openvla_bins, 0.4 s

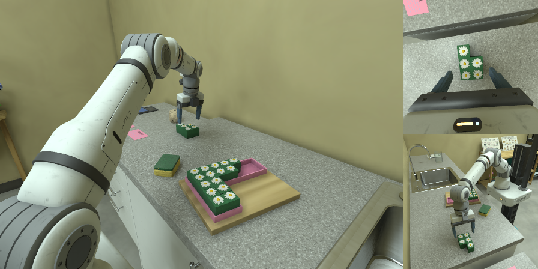R -58 -71 967, -9 85 52, 82 -23 52, 87. Camera 401, -1 -92 -40

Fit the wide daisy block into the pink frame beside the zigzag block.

128 132 132 128 128 128 202
